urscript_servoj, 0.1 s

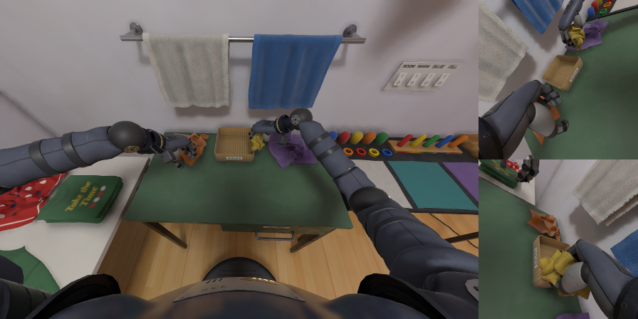R joints 44 25 -38 84 68 -65 -31, 609 -73 952, 9 17 -98, 47 86 19, 14, tips 15 28 125, 21 57 127, 3 57 126, -13 54 122, -28 51 110. L joints 79 65 -88 125 61 -54 35, 475 189 1003, 1 0 -100, -84 53 -1, 36, tips 15 -21 124, 21 -72 125, 4 -73 125, -13 -72 122, -28 -75 110. Torso joints 752. Base. Head 0 52. Camera 125 0 1457, 62 0 -79, 0 -100 0
servoj([0.7721, 0.4323, -0.6616, 1.4677, 1.1812, -1.1336, -0.5344]) # right
rq_move(217) # right
set_thumb([0.015, 0.028, 0.125]) # right
set_index([0.021, 0.057, 0.127]) # right
set_middle([0.003, 0.057, 0.126]) # right
set_ring([-0.013, 0.054, 0.122]) # right
set_little([-0.028, 0.051, 0.110]) # right
servoj([1.3712, 1.1387, -1.5333, 2.1877, 1.0580, -0.9423, 0.6174]) # left
rq_move(158) # left
set_thumb([0.015, -0.021, 0.124]) # left
set_index([0.021, -0.072, 0.125]) # left
set_middle([0.004, -0.073, 0.125]) # left
set_ring([-0.013, -0.072, 0.122]) # left
set_little([-0.028, -0.075, 0.110]) # left
set_torso([0.752])
set_base([0.000, 0.000, 0.0000])
set_head([-0.0007, 0.9075])

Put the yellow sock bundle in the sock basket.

servoj([0.7866, 0.3704, -0.6665, 1.4070, 1.1278, -1.0657, -0.5065]) # right
rq_move(255) # right
set_thumb([0.016, 0.041, 0.122]) # right
set_index([0.021, 0.048, 0.123]) # right
set_middle([0.004, 0.053, 0.124]) # right
set_ring([-0.012, 0.052, 0.121]) # right
set_little([-0.027, 0.051, 0.109]) # right
rq_move(159) # left
set_base([0.000, 0.000, 0.0001])
set_head([0.0012, 0.9067])
